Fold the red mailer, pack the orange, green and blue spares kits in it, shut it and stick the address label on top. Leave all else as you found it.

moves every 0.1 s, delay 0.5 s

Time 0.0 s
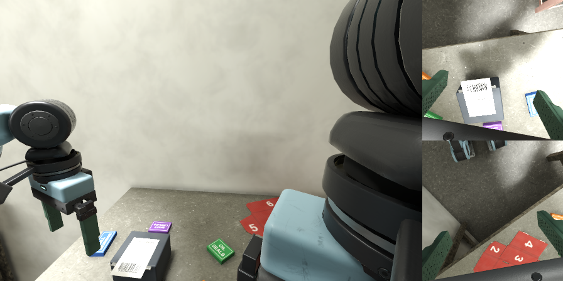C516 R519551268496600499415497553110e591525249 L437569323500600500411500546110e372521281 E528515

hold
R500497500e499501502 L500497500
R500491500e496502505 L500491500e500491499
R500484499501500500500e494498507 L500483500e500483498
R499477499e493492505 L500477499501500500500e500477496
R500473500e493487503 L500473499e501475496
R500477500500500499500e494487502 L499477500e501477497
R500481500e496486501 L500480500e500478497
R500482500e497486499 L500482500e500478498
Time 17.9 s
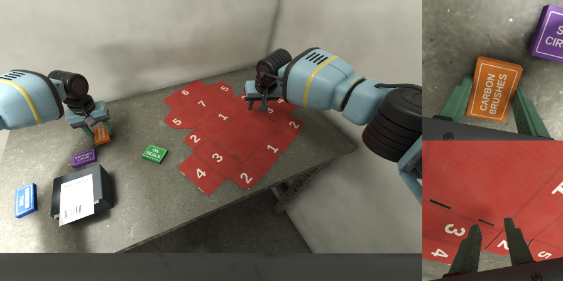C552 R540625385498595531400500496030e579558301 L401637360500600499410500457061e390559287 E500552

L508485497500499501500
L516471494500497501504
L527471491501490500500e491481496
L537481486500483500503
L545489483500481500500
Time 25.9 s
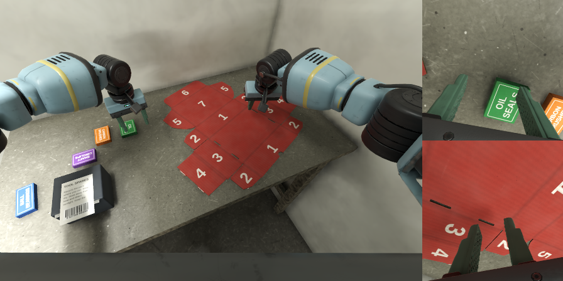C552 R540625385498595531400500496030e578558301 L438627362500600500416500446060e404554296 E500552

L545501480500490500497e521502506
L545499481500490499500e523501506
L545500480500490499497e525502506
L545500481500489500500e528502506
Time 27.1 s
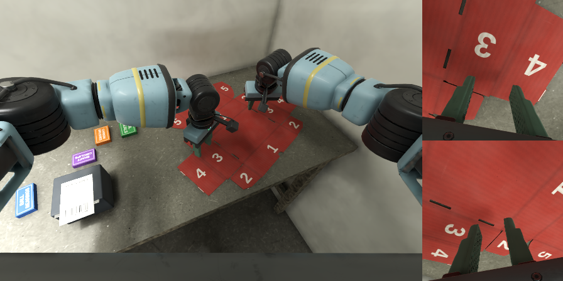C552 R540625385498595531400500496030e578558301 L498626337500600500450500413042e433555303 E500552

L500500500500500500497
hold
R500502500 L500501500500500500497
R500510500 L500508500
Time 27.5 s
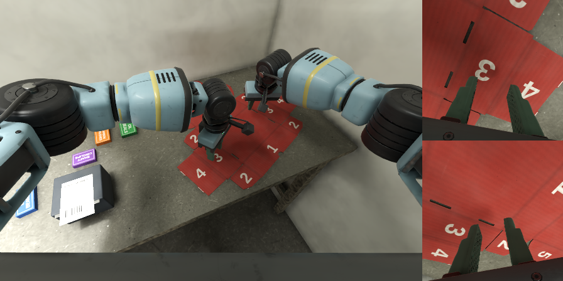C552 R540625385498595531400500496030e578558301 L502626335500600500453500412036e435555303 E500552

R500519501 L500516499
R500523501500500499500 L500520499500500499500
R500521501 L500519500
R499519500 L499516500
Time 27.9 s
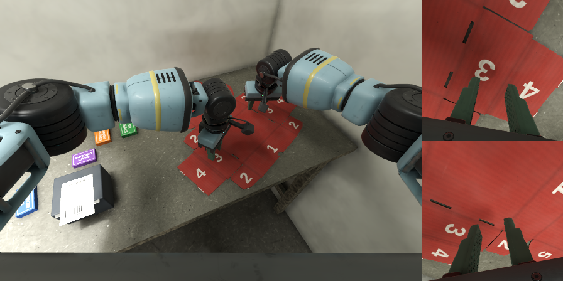C552 R540625385498595531400500496030e578558301 L502626335500600500453500412030e435555303 E500552

R500516500 L500513499
R500509500 L501507500
hold
hold
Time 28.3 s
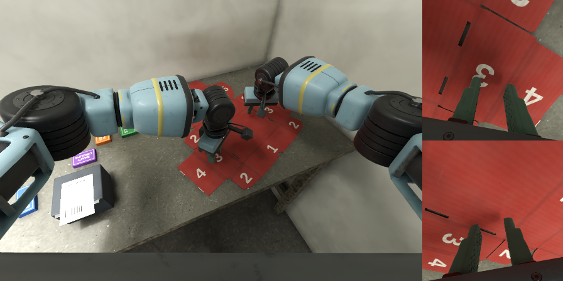C552 R540633385499595531400500496030e575563301 L502633335500600500453500412030e435560302 E500552

R500506500 L501505500
R500506499499501500500 L500506499500501500500
R499506491498505500500 L492506497500505500500
R497507481496509500500 L483506494500509500500e481497500
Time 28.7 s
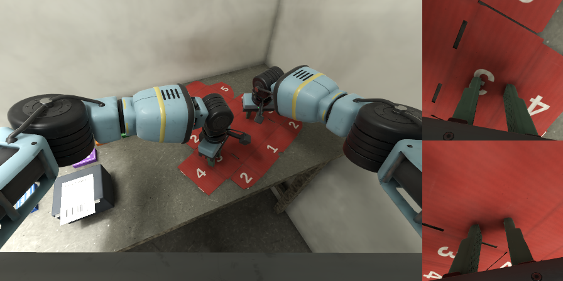C552 R540637386499595531400501496030e573565301 L502637335500600500453500412030e436562302 E500552

R495507475495510501500 L476506493500510500500
R495507473494511501500 L474506493500511501500
R495507474494511501500 L474506495500511501500
R495507474494511501500e509497499 L475506495500511501500
R494507474494511501500 L476506495500511501500
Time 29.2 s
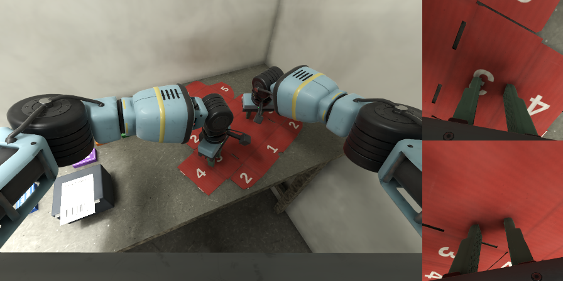C552 R540637383501595530400501501030e575564301 L500636334501600500449500414030e432561302 E500552

R494507473494511501500 L477506495500511501500
R494507473494511502500 L477506496500511501500
R494507473494511502500 L478506496500511501500
R494507472494511502500 L479506496500511501500
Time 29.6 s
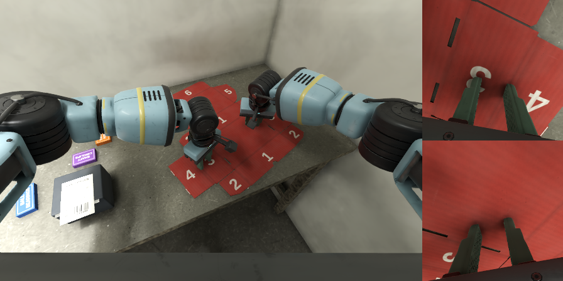C552 R538637373504597525401500517030e581562300 L491636331501600500436501423030e423560301 E500552

R493507472494510503500 L479506497500510501500
R493507472494510503500 L479506497500510501500e484496496
R493507472495511502500 L480506497500511501500
R493507471495511502500 L481506497500511500500
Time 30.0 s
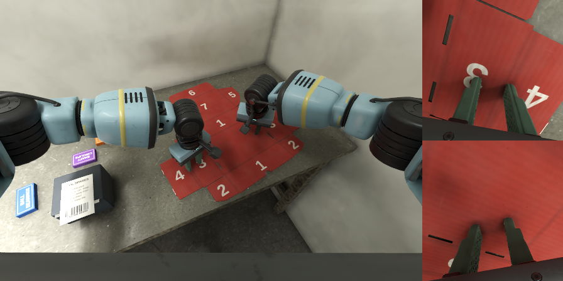C552 R536637363506598518405500532030e584561300 L483636329501600500425501434030e415559299 E500552

R493507473495510503500 L482506497500510500500
R495507482496507502500 L487506498500507501500
hold
hold
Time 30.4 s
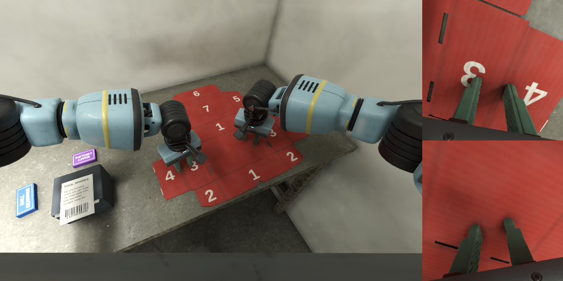C552 R533637352506599511412500547030e588562298 L476636327501600500415500447030e409557298 E500552

hold
R496506487499504500500 L491506501500504501500
R492506478499509500500 L485506501500509501500
R490507475499511500500 L483506501500511501500
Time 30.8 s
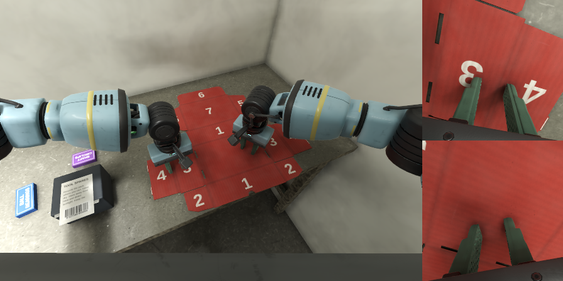C552 R531637345504600506418500557030e590563298 L471636326501600500410501457030e405556296 E500552

R490507475499511500500 L483506501500511500500
R490507475499511501500 L484506502500511500500
R490507474499511501500 L485506502500510501500
R490507475499510500500 L486506502500510501500
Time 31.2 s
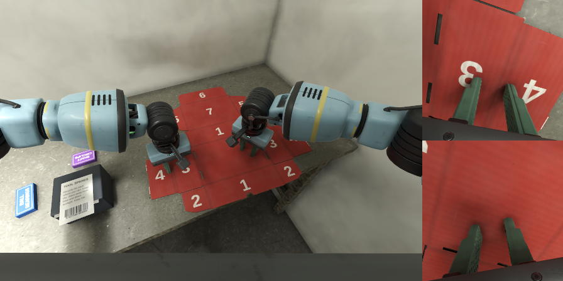C552 R529637341505600506421500562030e590563297 L469636326501600500407500463030e403556296 E500552

R489507475498510500500 L486506502500511500500
R488507474499511501500 L487506502500511501500
R490507476499510501500 L489506502500510501500e496497498
R493507484499506501500 L492506501500506500500
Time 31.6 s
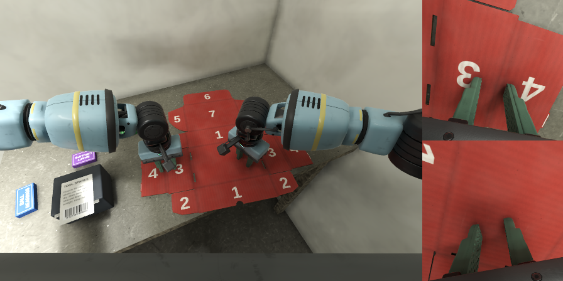C552 R526637331505600505433499574030e591564297 L464636327501600499402500478030e400555294 E500552

R496507492499502500500
L496506500500501501500
hold
R499505497499500501505 L497504500
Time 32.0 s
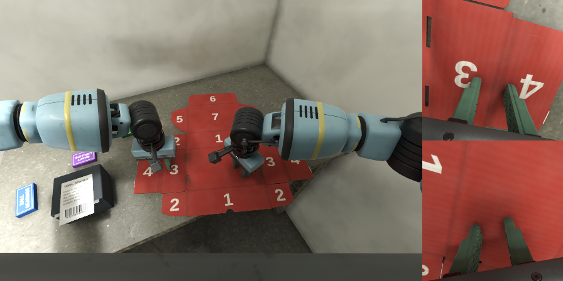C552 R522637322506600504445500583030e591566296 L460636327501600500400501493030e397554293 E500552

R499496499498496501500 L500491498
R500486502498491501514 L504478495500502501511
R500483506498487502500 L512474492502512501500
R501489506496484502524 L518481487503523503521
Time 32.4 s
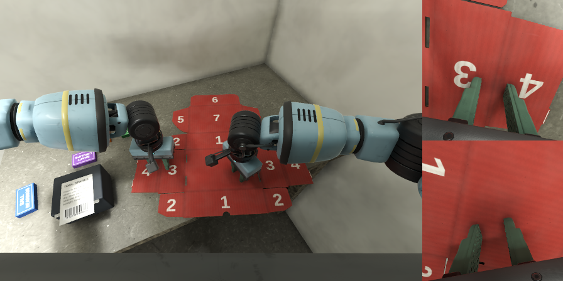C552 R521638321506600504446500584030e590566296 L459636327501600500400501495030e397554293 E500552

R501494507496482502500 L523490484503528504500e516490509
R500495508496482502509 L525496481503529504512e520492510
R500495509496482502500 L526498480503529504500e520496509
R500494508497482502509 L526498480503528504511e522496509
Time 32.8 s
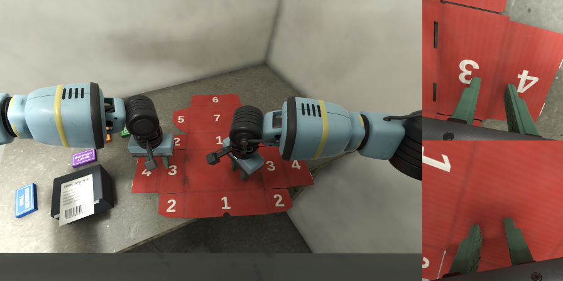C552 R521633322504600502436501577041e592563296 L462629325500600501400500503041e397550292 E500552

R500495508497482502500 L527498480503528504500e524495509
R500496508496482502509 L527498480503529504512e525495509
R500496508496482502500 L526498480503529503500e525495508
R500496508496482502510 L526498480503528503511
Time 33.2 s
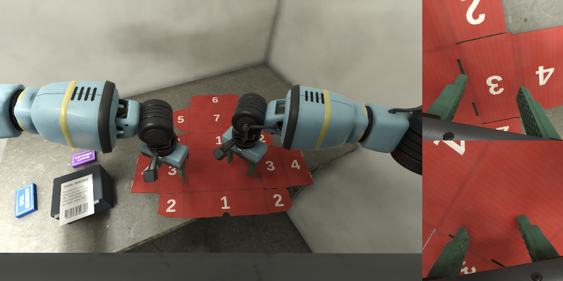C552 R521630325501600496417503556063e591561297 L472626317495600507411492545064e404547296 E500552

R500495508496482502500 L527497480503528504500
R500495508497482502509 L527498480503528504511
R500495508497482502500 L526498480503529503500
R500495507497483502500 L524498481503527503500
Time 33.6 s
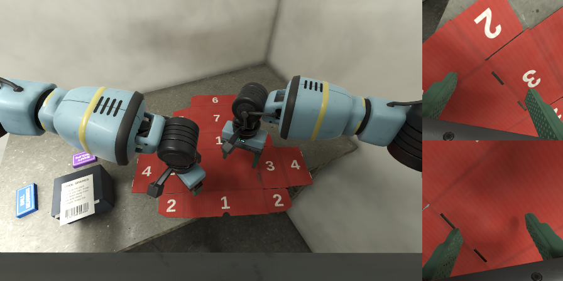C552 R521628329500600490405503531081e589560298 L484625308494599515440485578087e415544300 E500552

R500498505498489501500 L515499488502516502500
hold
hold
hold
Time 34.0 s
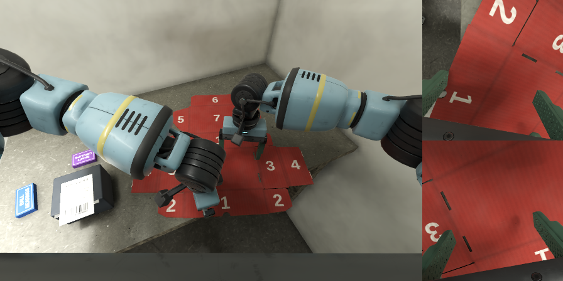C552 R521625332500599485400501504100e586559299 L496623300497598522480478595109e427543303 E500552

L500500500500500500500
hold
hold
hold
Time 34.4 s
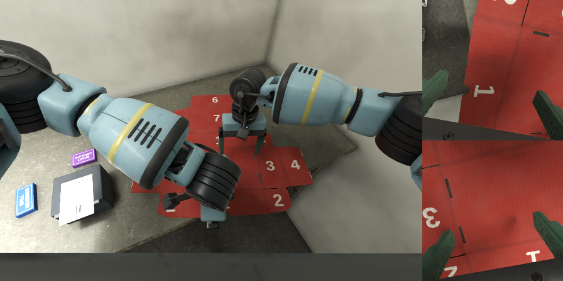C552 R521625333501599483400500494100e584559300 L499623297498597524495476597109e432542303 E500552

hold
R500510499 L500510502501500500500e503503500
R500520498 L500519504502499500500e504508500
R499524499499499500500 L500522505502499499500
R499522499 L500520505502499499500
R499518499 L499517504502500500500
R500512500 L500513504
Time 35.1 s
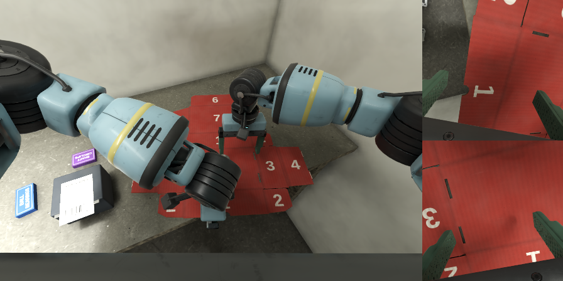C552 R521627333501599483400500494100e584559300 L499625297498597525494475597109e433543303 E500552

R500509500 L500512505501500500500
R500508500 L500511505501500500500
R500508500
L500502501
